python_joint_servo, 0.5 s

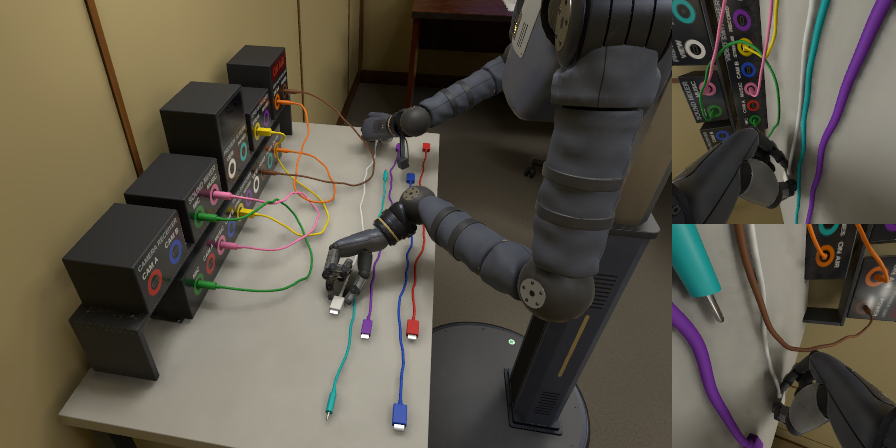R joints -11 39 -32 103 -37 -73 38, 383 -412 12, 0 -78 -63, 100 0 0, 6, tips 15 32 123, 16 62 124, 7 44 66, -10 40 59, -21 40 53. L joints -4 19 -51 100 -52 -86 32, 378 206 12, 12 77 -63, -99 14 -1, 8, tips 14 -30 125, 15 -62 126, 6 -43 74, -10 -40 66, -22 -39 60. Torso joints 800. Base. Camera 266 829 673, 15 -78 -61, -98 -18 0
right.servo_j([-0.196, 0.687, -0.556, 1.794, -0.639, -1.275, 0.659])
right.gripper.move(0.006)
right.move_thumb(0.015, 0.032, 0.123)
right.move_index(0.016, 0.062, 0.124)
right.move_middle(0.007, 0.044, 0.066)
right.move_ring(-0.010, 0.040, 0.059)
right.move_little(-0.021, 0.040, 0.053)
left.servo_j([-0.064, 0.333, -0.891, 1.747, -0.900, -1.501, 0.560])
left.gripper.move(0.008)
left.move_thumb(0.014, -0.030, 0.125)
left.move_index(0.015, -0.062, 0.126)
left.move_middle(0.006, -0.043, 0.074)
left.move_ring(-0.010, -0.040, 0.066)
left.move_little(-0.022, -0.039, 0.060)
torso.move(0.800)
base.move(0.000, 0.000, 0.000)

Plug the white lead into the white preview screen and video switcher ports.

right.servo_j([-0.196, 0.714, -0.563, 1.861, -0.609, -1.325, 0.636])
right.gripper.move(0.000)
right.move_thumb(0.016, 0.036, 0.122)
right.move_index(0.016, 0.057, 0.123)
right.move_middle(0.007, 0.045, 0.062)
right.move_ring(-0.011, 0.042, 0.056)
right.move_little(-0.021, 0.041, 0.051)
left.servo_j([-0.066, 0.332, -0.888, 1.808, -0.895, -1.537, 0.510])
left.gripper.move(0.000)
left.move_thumb(0.016, -0.041, 0.121)
left.move_index(0.016, -0.052, 0.123)
left.move_middle(0.006, -0.043, 0.068)
left.move_ring(-0.010, -0.040, 0.061)
left.move_little(-0.020, -0.040, 0.055)
